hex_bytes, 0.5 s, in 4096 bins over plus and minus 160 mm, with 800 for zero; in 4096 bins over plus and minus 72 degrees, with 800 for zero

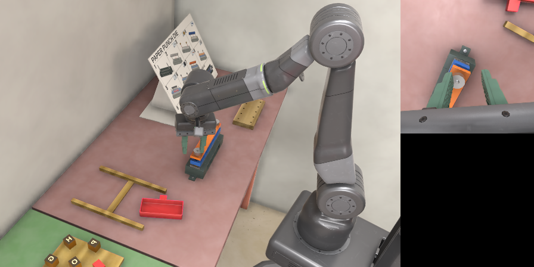R 35 786 851, 0 100 3, -99 0 -16, 41. Base. Camera 908, 5 65 76, 100 -7 0

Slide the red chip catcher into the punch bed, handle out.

92996E8387C07D2275A84800800800
